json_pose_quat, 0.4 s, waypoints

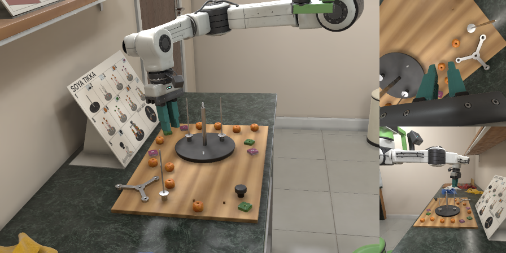R 781 253 999, -12 8 -99, 58 82 0, 22. Base. Camera 475 1347 1494, 20 -89 -41, -98 -20 -6
{"arm": {"position": [0.781, 0.253, 0.999], "rotation": [0.071, -0.302, -0.950, -0.020], "gripper": 0.022}, "base": [0.000, 0.000, 0.000]}

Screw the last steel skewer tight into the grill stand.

{"arm": {"position": [0.781, 0.368, 1.004], "rotation": [0.002, -0.081, -0.997, 0.002]}}
